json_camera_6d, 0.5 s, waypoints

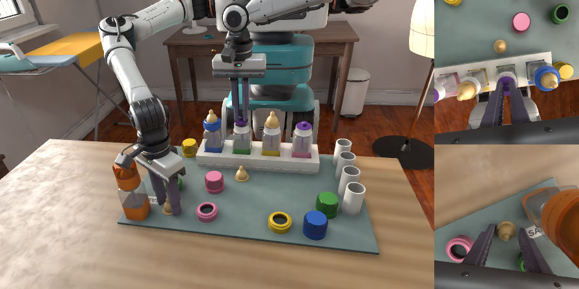R -122 152 747, 8 83 56, -72 -34 60, 48. L 67 -81 818, 8 83 56, -98 -5 21, 12. Base. Camera 558, -7 -83 -56
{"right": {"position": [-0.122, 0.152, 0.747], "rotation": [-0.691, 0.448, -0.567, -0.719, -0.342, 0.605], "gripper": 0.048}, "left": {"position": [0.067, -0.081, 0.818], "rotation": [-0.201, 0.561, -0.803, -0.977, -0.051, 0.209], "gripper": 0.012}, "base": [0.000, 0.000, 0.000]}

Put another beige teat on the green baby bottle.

{"right": {"position": [-0.121, 0.152, 0.747], "rotation": [-0.694, 0.446, -0.565, -0.716, -0.343, 0.608], "gripper": 0.048}, "left": {"position": [0.068, -0.071, 0.825], "rotation": [-0.207, 0.557, -0.805, -0.976, -0.058, 0.210], "gripper": 0.027}, "base": [0.000, 0.000, 0.000]}
